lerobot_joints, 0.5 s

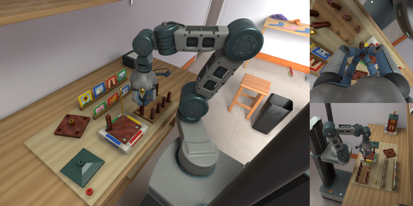R joints 47 -73 -24 132 2 72 -69, 364 -35 165, 1 -1 -100, -6 100 -1, 9, tips 0 -12 157, 15 0 157, 0 17 157, -14 0 157. Torso joints 575. Base. Camera 31 381 655, 39 -61 -68, -80 -60 8
{"j1.pos": 47.1, "j2.pos": -72.7, "j3.pos": -24.4, "j4.pos": 132.3, "j5.pos": 1.5, "j6.pos": 71.7, "j7.pos": -69.2, "grip.pos": 6, "thumb_x.pos": 0.0, "thumb_y.pos": -11.8, "thumb_z.pos": 157.1, "index_x.pos": 14.7, "index_y.pos": 0.0, "index_z.pos": 156.9, "middle_x.pos": 0.0, "middle_y.pos": 16.6, "middle_z.pos": 157.2, "ring_x.pos": -14.2, "ring_y.pos": 0.0, "ring_z.pos": 156.6, "t1.pos": 575.3, "forward.pos": 0.0, "left.pos": 0.0, "turn_left.pos": 0.0}

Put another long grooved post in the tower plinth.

{"j1.pos": 31.3, "j2.pos": -86.5, "j3.pos": -32.9, "j4.pos": 132.3, "j5.pos": 0.0, "j6.pos": 80.5, "j7.pos": -38.2, "grip.pos": 0, "thumb_x.pos": 0.0, "thumb_y.pos": 7.1, "thumb_z.pos": 146.1, "index_x.pos": -13.2, "index_y.pos": 0.0, "index_z.pos": 138.0, "middle_x.pos": 1.0, "middle_y.pos": -12.3, "middle_z.pos": 138.2, "ring_x.pos": 12.7, "ring_y.pos": 0.0, "ring_z.pos": 138.6, "t1.pos": 575.3, "forward.pos": 0.0, "left.pos": 0.0, "turn_left.pos": 0.0}
